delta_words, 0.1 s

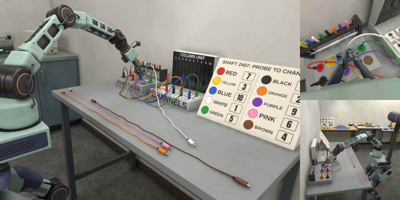R -32 298 1385, 56 77 31, 49 -1 -87, 12. Base. Camera 402, 1 33 95, 100 -3 0

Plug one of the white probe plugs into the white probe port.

R down 2 tipaway 0 close 12 B500500500
